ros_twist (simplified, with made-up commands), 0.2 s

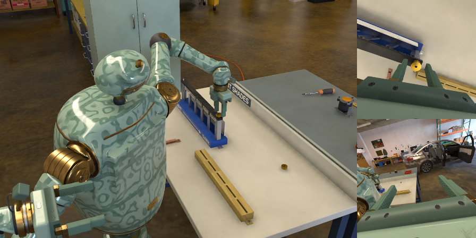R 254 -349 478, 58 81 -7, 81 -58 3, 110. L 114 614 187, 1 5 -100, 87 -50 -2, 46. Base. Camera 717 -744 1025, -45 73 -51, 86 51 -2

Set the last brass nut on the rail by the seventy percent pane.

right_twist: {linear: {x: 0.000, y: 0.000, z: 0.000}, angular: {x: 0.00, y: 0.00, z: 0.00}}
right_gripper: {position: 0.110}
left_twist: {linear: {x: 0.075, y: -0.005, z: 0.079}, angular: {x: 0.00, y: -0.01, z: 0.13}}
left_gripper: {position: 0.046}
cmd_vel: {linear: {x: 0.000, y: 0.000}, angular: {z: 0.00}}
